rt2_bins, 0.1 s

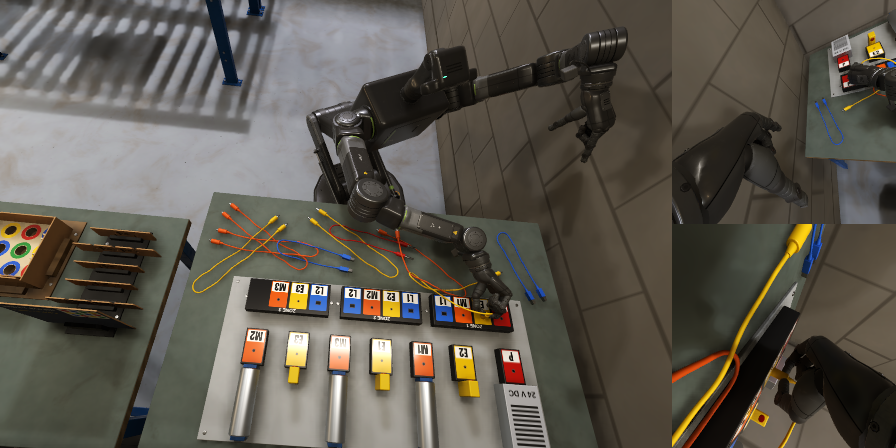R 823 -155 876, 69 -63 -35, 64 76 -9, 1, tips 17 35 106, 18 57 108, 6 45 63, -10 43 56, -22 42 51. L 545 181 1152, 0 0 -100, -100 0 0, 72, tips 15 12 123, 15 -106 124, 6 -44 74, -10 -40 66, -21 -39 60. Base. Camera 773 -671 1742, -39 27 -88, 45 89 8

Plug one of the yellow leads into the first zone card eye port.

0 128 129 131 129 127 128 255 127 125 130 127 130 130 128 128 128 128 128 128 128 128 128 128 128 128 128 128 128 65 128 128 128 128 128 128 128 128 128 128 128 128 128 128 128 128 128 128
